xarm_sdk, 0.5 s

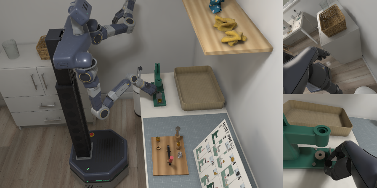R 470 17 68, 14 41 -90, 94 -34 -1, 8, tips 15 32 124, 15 65 125, 7 45 63, -10 43 56, -22 42 51. L 254 696 286, 5 13 -99, 98 17 7, 96, tips 15 12 123, 21 -106 124, 4 -106 125, -13 -107 122, -28 -104 102. Base. Camera 360 -1492 1359, 2 76 -65, 100 -5 -3
right.set_servo_cartesian([470.3, 16.8, 68.2, -179.5, -25.9, 69.6])
right.set_gripper_position(72)
right.move_thumb(15.1, 32.2, 124.0)
right.move_index(15.2, 65.2, 125.1)
right.move_middle(6.7, 45.5, 62.7)
right.move_ring(-10.4, 43.0, 55.5)
right.move_little(-22.0, 42.1, 50.6)
left.set_servo_cartesian([253.9, 696.5, 286.5, 175.7, -6.6, 100.3])
left.set_gripper_position(850)
left.move_thumb(15.0, 12.1, 123.0)
left.move_index(21.1, -105.7, 124.2)
left.move_middle(4.0, -106.3, 125.3)
left.move_ring(-12.6, -106.9, 121.6)
left.move_little(-28.2, -104.4, 102.2)
base.move(0.0, 0.0, 0.0)

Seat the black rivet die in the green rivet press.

right.set_servo_cartesian([486.4, 33.3, 64.3, -179.8, -26.5, 70.2])
right.set_gripper_position(0)
right.move_thumb(17.1, 50.2, 118.0)
right.move_index(18.5, 47.4, 119.2)
right.move_middle(6.7, 45.5, 62.6)
right.move_ring(-10.6, 43.3, 55.4)
right.move_little(-21.6, 42.1, 50.5)
left.set_servo_cartesian([254.1, 696.4, 286.8, 175.8, -6.6, 100.2])
base.move(0.0, -0.1, 0.0)
